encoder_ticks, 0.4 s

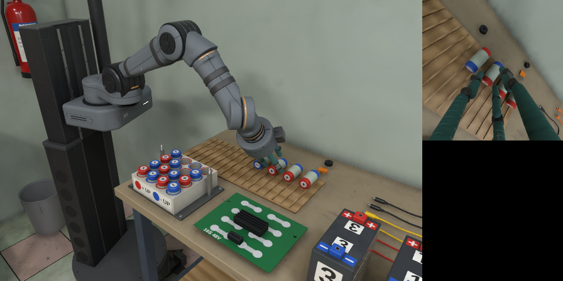R joints 25 -8 53 84 36 64 -51, 684 -8 45, 22 61 -76, 25 71 65, 47. Torso joints 751. Base. Camera 816 -867 563, -33 82 -46, 93 37 0
2331,1954,2653,3004,2454,2777,1468,47,751,0,0,2048

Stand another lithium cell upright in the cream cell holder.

2327,1955,2675,3004,2474,2758,1454,47,751,0,0,2048
